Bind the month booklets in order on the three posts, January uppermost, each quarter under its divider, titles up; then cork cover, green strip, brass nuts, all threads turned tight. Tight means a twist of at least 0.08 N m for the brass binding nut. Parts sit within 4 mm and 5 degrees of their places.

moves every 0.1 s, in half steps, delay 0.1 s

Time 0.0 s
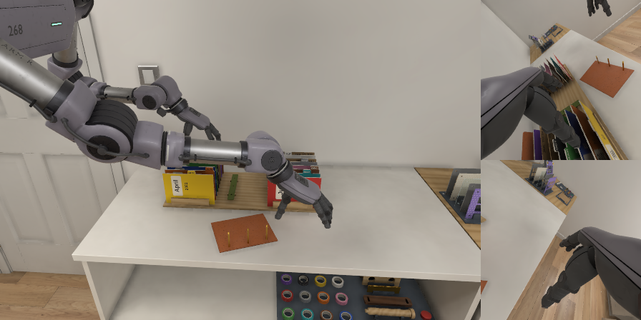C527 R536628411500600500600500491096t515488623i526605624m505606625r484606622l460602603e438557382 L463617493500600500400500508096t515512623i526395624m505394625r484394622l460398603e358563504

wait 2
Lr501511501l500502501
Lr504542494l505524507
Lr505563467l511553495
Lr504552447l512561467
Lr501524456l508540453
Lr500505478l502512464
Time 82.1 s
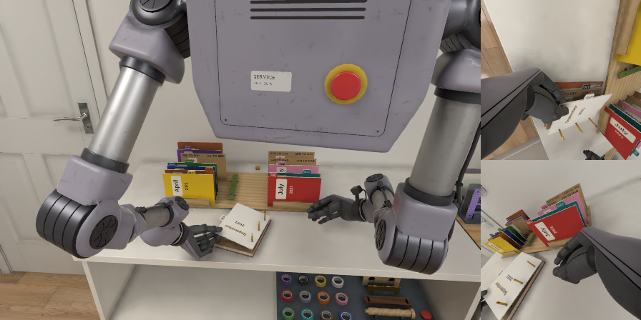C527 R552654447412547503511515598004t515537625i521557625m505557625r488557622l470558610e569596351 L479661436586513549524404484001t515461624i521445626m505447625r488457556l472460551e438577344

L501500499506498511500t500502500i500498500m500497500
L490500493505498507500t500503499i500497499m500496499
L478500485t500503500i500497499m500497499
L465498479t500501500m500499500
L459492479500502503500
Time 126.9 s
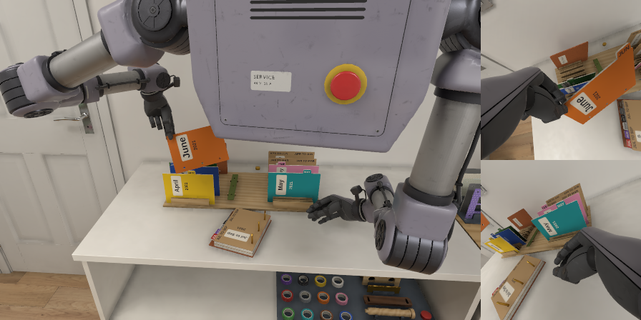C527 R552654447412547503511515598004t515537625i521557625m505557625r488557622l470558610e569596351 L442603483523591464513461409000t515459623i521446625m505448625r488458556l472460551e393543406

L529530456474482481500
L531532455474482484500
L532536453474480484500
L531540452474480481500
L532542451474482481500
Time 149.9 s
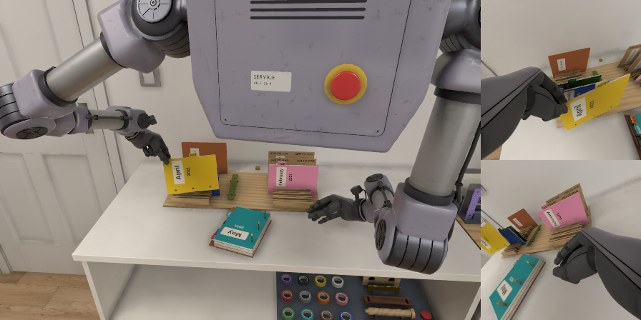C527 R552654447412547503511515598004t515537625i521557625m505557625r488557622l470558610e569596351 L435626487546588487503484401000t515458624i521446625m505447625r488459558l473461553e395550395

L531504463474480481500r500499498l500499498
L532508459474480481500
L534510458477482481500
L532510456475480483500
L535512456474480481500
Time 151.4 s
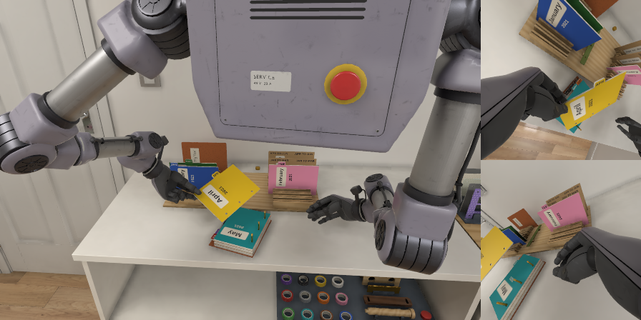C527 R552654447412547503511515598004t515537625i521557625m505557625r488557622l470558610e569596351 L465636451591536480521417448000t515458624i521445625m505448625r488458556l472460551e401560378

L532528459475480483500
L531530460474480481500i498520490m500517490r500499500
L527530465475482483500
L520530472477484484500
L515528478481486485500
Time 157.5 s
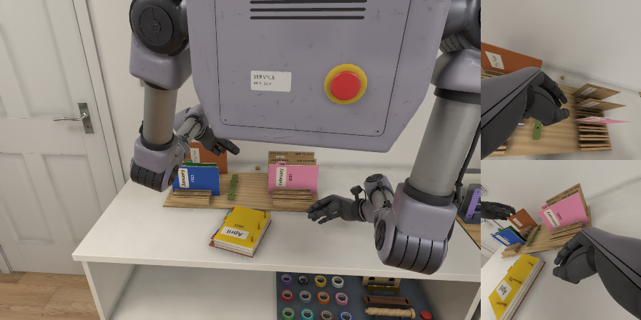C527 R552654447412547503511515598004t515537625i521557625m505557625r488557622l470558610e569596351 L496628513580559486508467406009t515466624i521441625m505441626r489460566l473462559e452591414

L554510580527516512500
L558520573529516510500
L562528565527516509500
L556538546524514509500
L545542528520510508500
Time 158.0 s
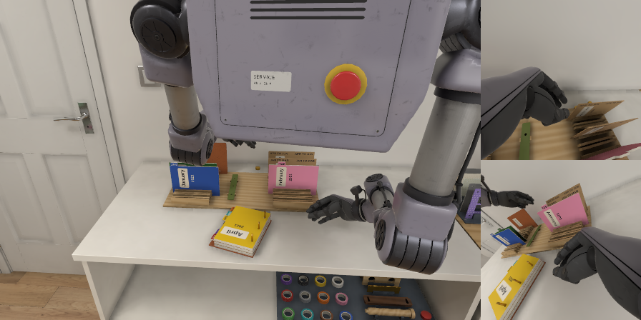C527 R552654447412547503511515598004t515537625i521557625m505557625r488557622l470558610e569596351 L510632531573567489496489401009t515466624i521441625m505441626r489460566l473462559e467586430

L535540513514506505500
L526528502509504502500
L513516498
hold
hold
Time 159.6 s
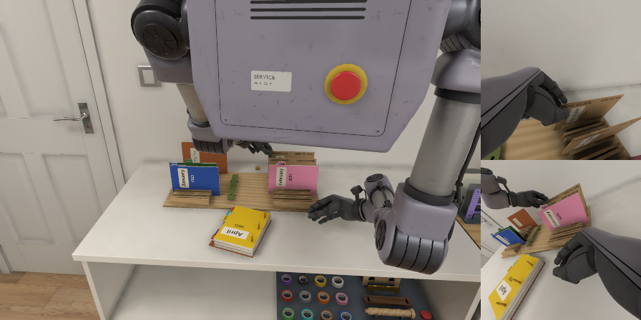C527 R552654447412547503511515598004t515537625i521557625m505557625r488557622l470558610e569596351 L527643533570571493491498400009t515466624i521441625m505441626r489460566l473462559e481581436

L504500498501500499500
hold
hold
Lt500498500i500502500m500502500
Lt500495500i500505500m500506500
hold
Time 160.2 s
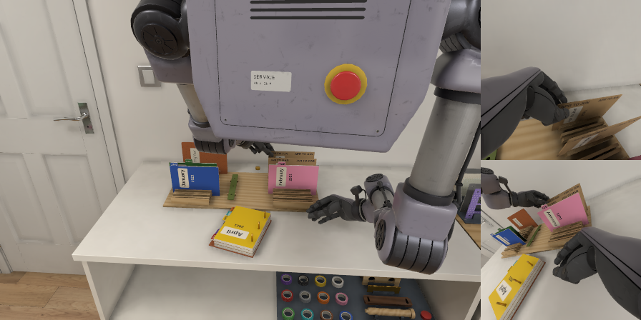C527 R552654447412547503511515598004t515537625i521557625m505557625r488557622l470558610e569596351 L527643533570571493491499400008t515465624i521442625m505442626r489460566l473462559e481582436

Lt500495500i499506500m500506500
Lt500495500i500505500
Lt500494498i500503499m500504498
L500500500t502480491i499509495m500510494r500500498l500500498
L500492500t504468483i499515492m500515490r500500497
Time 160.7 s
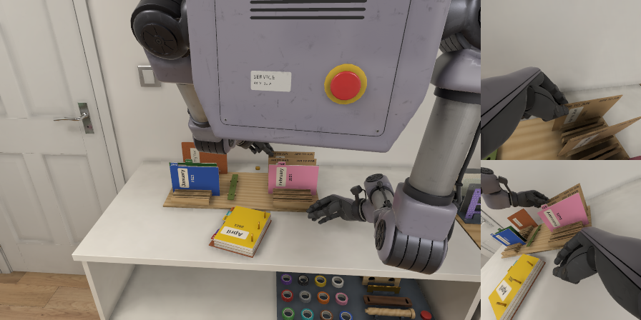C527 R552654447412547503511515598004t515537625i521557625m505557625r488557622l470558610e569596351 L527642533570571493491499400000t515461625i521447626m505448626r489460566l473462559e481582436

L500480500t505466481i499517491m500517489l500500497
L500460500r500500497
L500438500r500500497l500500498
L500416500l500500498
L500404497499498499500r500500497l500500498
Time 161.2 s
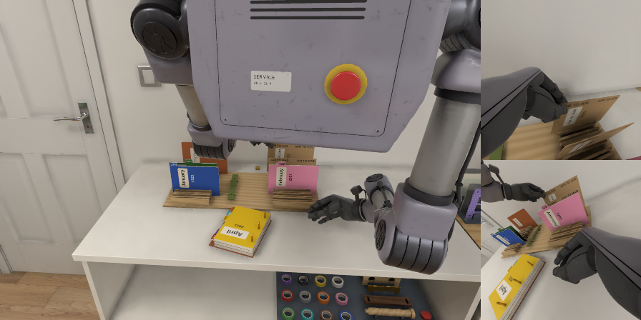C527 R552654447412547503511515598004t515537625i521557625m505557625r488557622l470558610e569596351 L527632533570571493492499400000t515458623i521447625m505448625r489460561l473462556e481584433

L495400490490492493500
L489404479481486488500t505468483i499518491r500499497l500499498
L479420464478482485500
L471436449475480483500
L465456438475480480500r500499498l500499498
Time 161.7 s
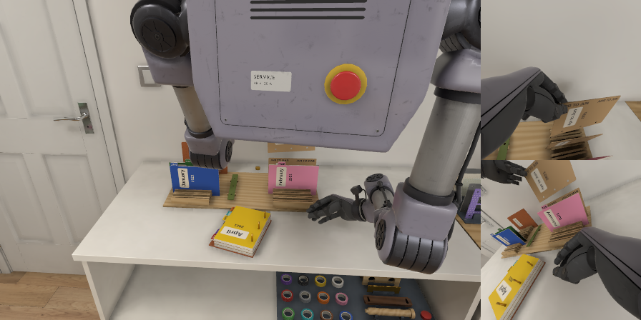C527 R552654447412547503511515598004t515537625i521557625m505557625r488557622l470558610e569596351 L524607527577564494503486401000t515458623i521447625m505448625r488459557l473462553e480587426

L462468432475480480500
L460478425474480481500
L458486421474482481500
L456496418474482481500
L454504417474480481500
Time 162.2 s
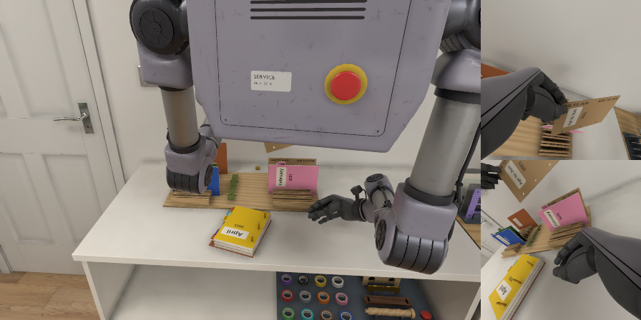C527 R552654447412547503511515598004t515537625i521557625m505557625r488557622l470558610e569596351 L514599507587548497517462409000t515458623i521447625m505448625r488458556l472461551e468594410

L454510414474480481500
L455516416477482481500
L452520413475480480500
L454524411474480481500
L455530416475482483500
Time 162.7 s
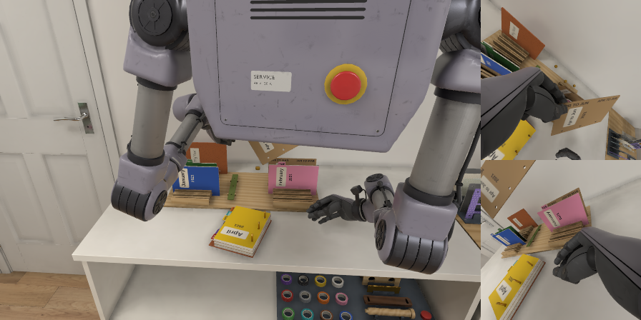C527 R552654447412547503511515598004t515537625i521557625m505557625r488557622l470558610e569596351 L501602484594533505525439425000t515458623i521447625m505448625r488458556l472461551e446593386

L454536414475480483500
L454540414475480483500
L457544417475480483500
L457552417474480481500
L458558418477480481500
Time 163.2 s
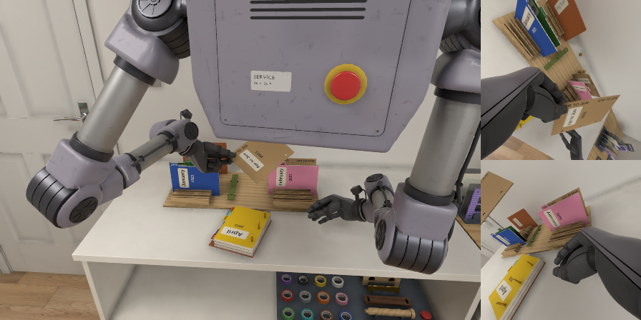C527 R552654447412547503511515598004t515537625i521557625m505557625r488557622l470558610e569596351 L490612461596520518526419447000t515458623i521447625m505448625r488458556l472461551e422578363

L461564424477480481500
L464570429475480483500t506468482i498519491r500499500l500499500
L465578435475480485500
L472582445478482485500
L480580460480486487500
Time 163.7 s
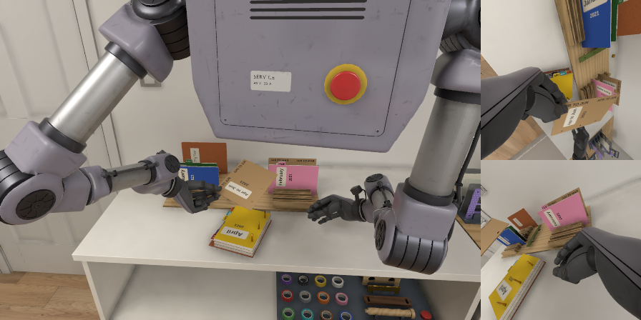C527 R552654447412547503511515598004t515537625i521557625m505557625r488557622l470558610e569596351 L479631442594510533520406471000t515458623i521447625m505448625r488457556l472460551e416565349

L488576472483488489500
L492562485487490491500
L497548492491494495500
L497532497494496497500
L500518500
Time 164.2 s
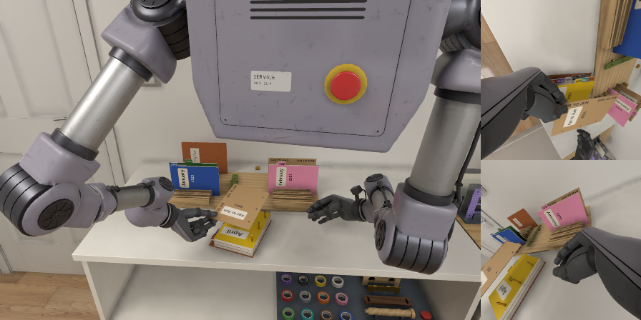C527 R552654447412547503511515598004t515537625i521557625m505557625r488557622l470558610e569596351 L477648437591505542513402485000t515458623i521447625m505448625r488457556l472460551e421569348

L500508500
hold
hold
hold
L504506498497500503500
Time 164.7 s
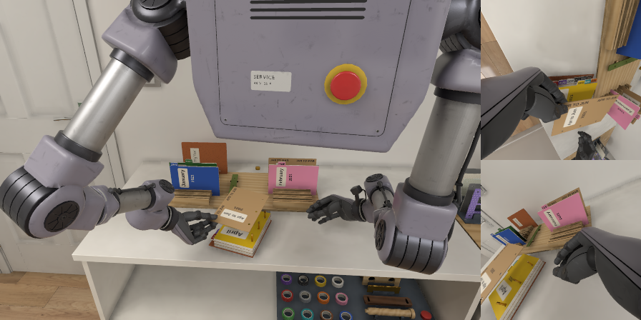C527 R552654447412547503511515598004t515537625i521557625m505557625r488557622l470558610e569596351 L477649437591506542513402485000t515458623i521447625m505448625r488457556l472460551e423571349

L508514497494500503500
L510518498494500503500
L507518498494498503500
L506518497
L504518498499500501500
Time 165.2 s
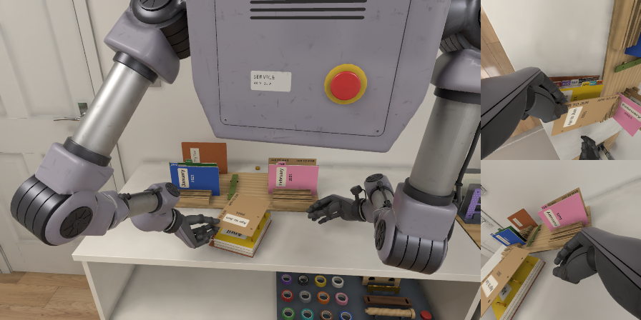C527 R552654447412547503511515598004t515537625i521557625m505557625r488557622l470558610e569596351 L479654436590510542515402490000t515458623i521447625m505448625r488457556l472460551e428574348

L503512500502500507500
L500506500503500511500
L503502497506500517500
L504498498508500521500
L506498497508500521500
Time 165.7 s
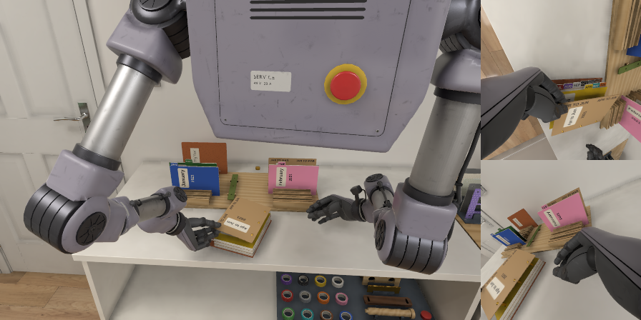C527 R552654447412547503511515598004t515537625i521557625m505557625r488557622l470558610e569596351 L479656436589518542526404487000t515458623i521447625m505449625r488457556l472460551e433575345

L506500500508500518500
L503500500506498511500
hold
L500500500501500501500
hold
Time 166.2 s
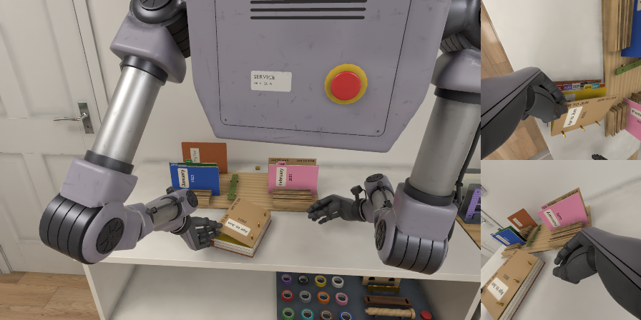C527 R552654447412547503511515598004t515537625i521557625m505557625r488557622l470558610e569596351 L480656436586526544536408483000t515458623i521447625m505449625r488457556l472460551e441576341

hold
Lt504476488i499515493m500512493
L500502500t501491497i500505498m500504498
Lt500501500i500499500m500499500
hold
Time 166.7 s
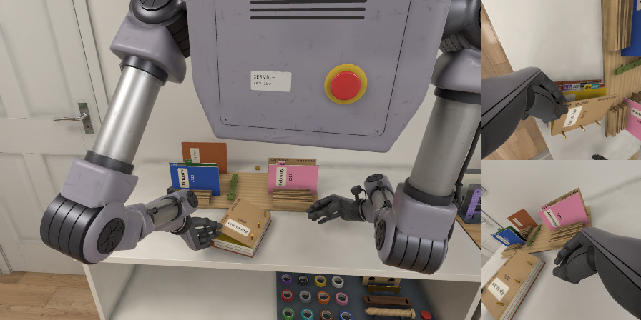C527 R552654447412547503511515598004t515537625i521557625m505557625r488557622l470558610e569596351 L480656436586526543536408482000t515459624i521446625m505448625r488457556l472460551e441576341

Li500499500m500499500
L499500499t500500499
L490500493t500502500i500497500m500497500
L477500487t500503499i500496499m500496499
L462496482t500503500
L458492481501500501500t500501500i500499500m500499500
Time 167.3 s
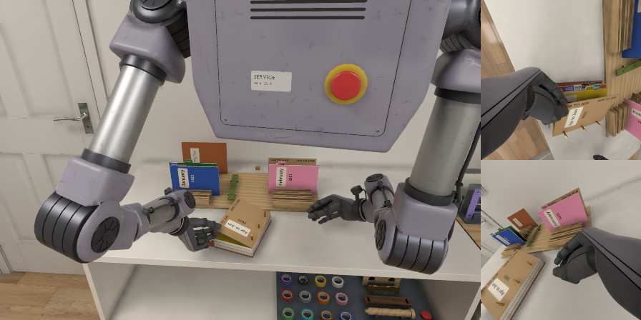C527 R552654447412547503511515598004t515537625i521557625m505557625r488557622l470558610e569596351 L478656434586526543536408482003t515462623i521443625m505444625r488457556l472460551e438575340

L466484490505506507500
L476474502506514511500t500500501m500499501r500502505l500501504
L475468521511520515500t500501501r500503506
L470468532513524518500t500502501r500502508l500501504
L466468542515524519500i500499500m500499500l500501504
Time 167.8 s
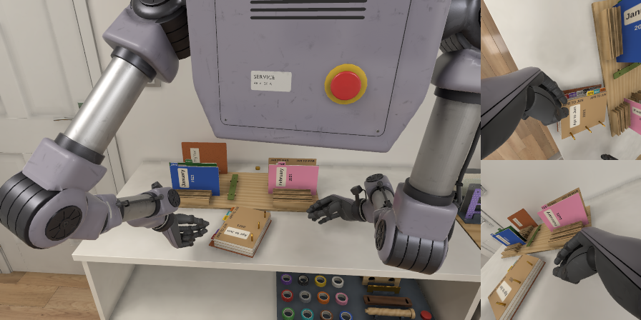C527 R552654447412547503511515598004t515537625i521557625m505557625r488557622l470558610e569596351 L468651434588532535542414472007t515464624i521442625m505442625r489460561l473461555e423567343

L464470548514524521500r500500504l500501504
L461472554515526522500l500501503
L460476558515524519500l500501502
L459476563515524519500
L459478560514524521500
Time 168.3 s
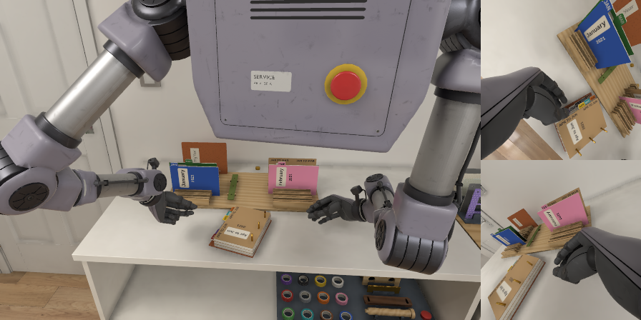C527 R552654447412547503511515598004t515537625i521557625m505557625r488557622l470558610e569596351 L458644446588544520548426452009t515465625i522441625m505441625r489460565l473462559e410563355

L459478563514526521500
L459480565515524519500
L458480567516524521500
L458482567515524522500
L459482568514524521500
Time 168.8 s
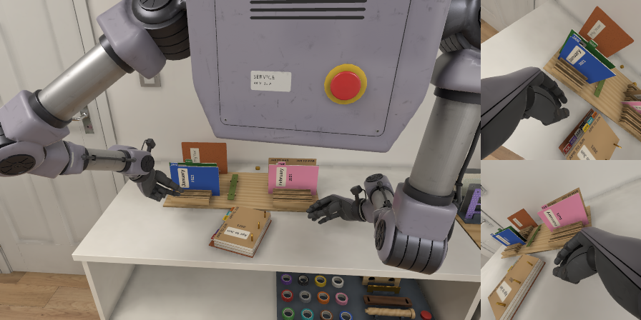C527 R552654447412547503511515598004t515537625i521557625m505557625r488557622l470558610e569596351 L446638465580559506546445430009t515465625i522441625m505441625r489460566l473463559e398555376

L460484567514524521500
L460484567514526521500
L463486564514524521500
L465488565514524521500
L465490565515524519500
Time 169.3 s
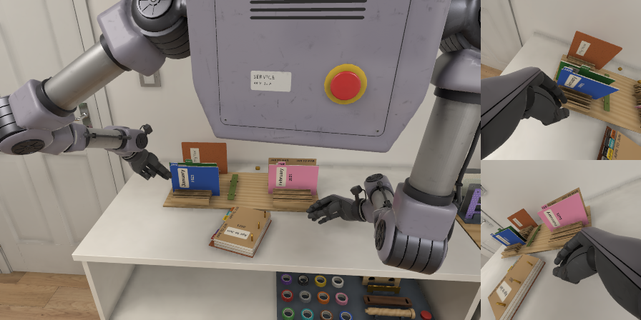C527 R552654447412547503511515598004t515537625i521557625m505557625r488557622l470558610e569596351 L435635481569572498538461416009t515465625i522441625m505441625r489460566l473463559e397555387

L467492562515524519500
L469494561515526522500
L473496559515526522500
L474496558514524521500
L477500555514524521500
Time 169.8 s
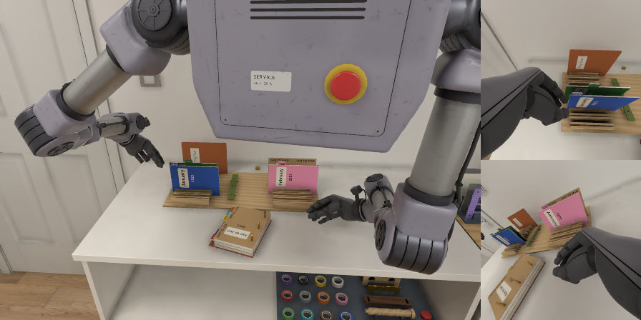C527 R552654447412547503511515598004t515537625i521557625m505557625r488557622l470558610e569596351 L426633498553585494522479405009t515465625i522441625m505441625r489460566l473463559e402562399

L482504552515524522500
L489508544515524522500
L496512537514524521500
L504516525513522518500
L511518515511518515500
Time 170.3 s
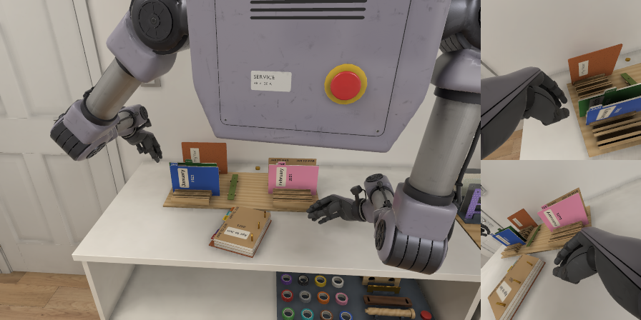C527 R552654447412547503511515598004t515537625i521557625m505557625r488557622l470558610e569596351 L421635512533594496499496400009t515465625i522441625m505441625r489460566l473463559e413571411

L514516505506512511500
L517514502503506506500
L511508502503502503500
hold
L499500499
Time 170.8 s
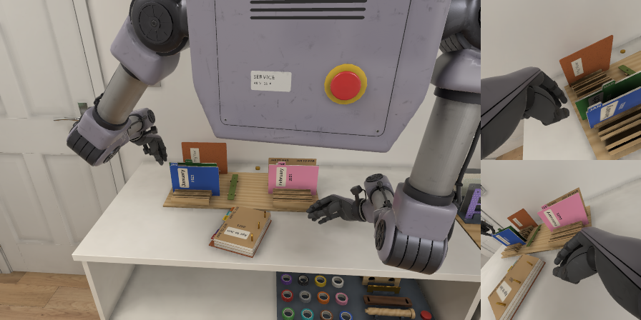C527 R552654447412547503511515598004t515537625i521557625m505557625r488557622l470558610e569596351 L424639513526597498491500400009t515465625i522441625m505441625r489460566l473463559e417574411

hold
L501500499
L508502500
L514504499
L517504499
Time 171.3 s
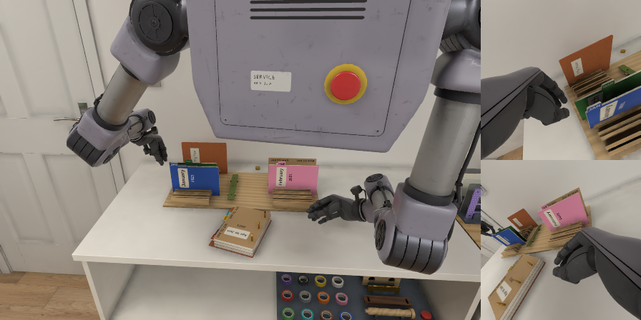C527 R552654447412547503511515598004t515537625i521557625m505557625r488557622l470558610e569596351 L424639513526597498492500400009t515465625i522441625m505441625r489460566l473463559e417574411

L518506498499502499500
L525508499
L530506500
L530506500497500500500
L523506499
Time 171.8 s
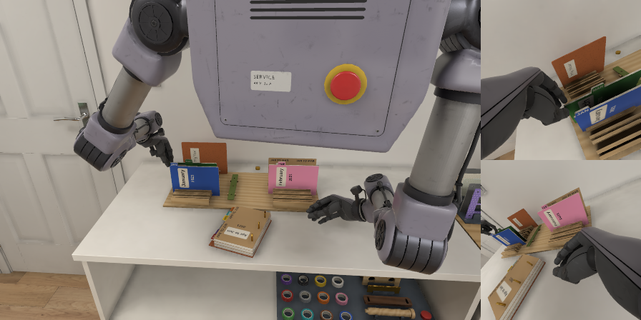C527 R552654447412547503511515598004t515537625i521557625m505557625r488557622l470558610e569596351 L431641513526596497491500400009t515465625i522441625m505441625r489460566l473463559e421577411

L513502501
hold
hold
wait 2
Lt500496500i500503500m500504500
Lt500494500i500505500m500505500
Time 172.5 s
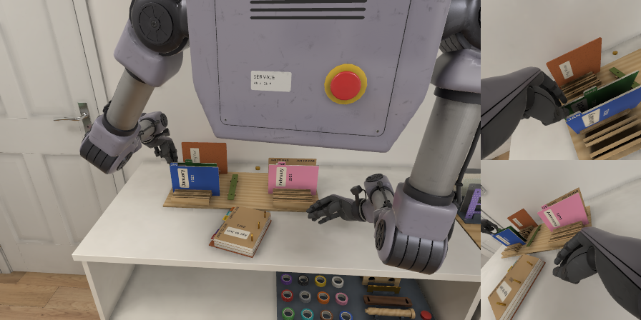C527 R552654447412547503511515598004t515537625i521557625m505557625r488557622l470558610e569596351 L434641513526596496491498400009t515465625i522441625m505441625r489460566l473463559e423578411

Lm500505500
Lt500495500i499505500m500505500
Lt501493498i500503499m500503499
Lt502479491i499509496m500509495r500500498l500500498
L500498500t504467483i499515493m500514491r500500497
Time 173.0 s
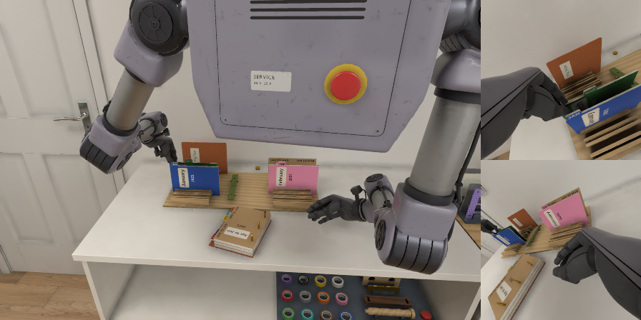C527 R552654447412547503511515598004t515537625i521557625m505557625r488557622l470558610e569596351 L434641513526596496491498400000t515460625i521446626m505446626r489460566l473463559e423578411

L500488500t505465480i499517491m500517489l500500497
L500470500t505466481i499518491m500518489r500500497
L500448500r500500497l500500498
L500426500m500517490l500500498
L499406501r500500497l500500498
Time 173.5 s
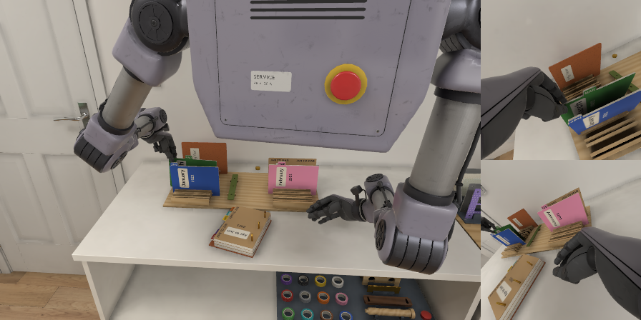C527 R552654447412547503511515598004t515537625i521557625m505557625r488557622l470558610e569596351 L434635513526596496491498400000t514458624i521446625m505446625r489460561l473463556e419576410

L499396501
L499396499t506467482r500499497l500499498
L500402497496498496500
L501414496488492492500
L505428491484488488500r500499499l500499498
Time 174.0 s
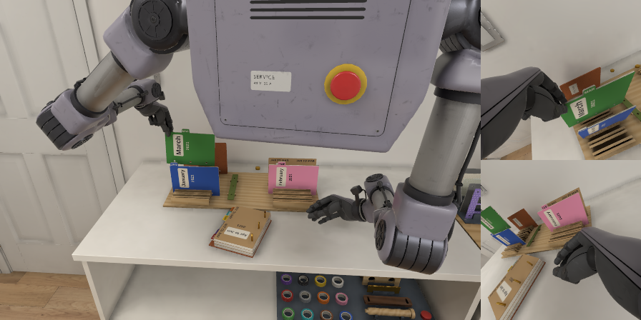C527 R552654447412547503511515598004t515537625i521557625m505557625r488557622l470558610e569596351 L433609512526596495492497400000t515458624i521446625m505446625r488459557l473462553e404561409

L508454483478484485500
L513474474475480483500
L518486468474480481500
L520494461474480481500r500499499l500499499
L522500458474480481500
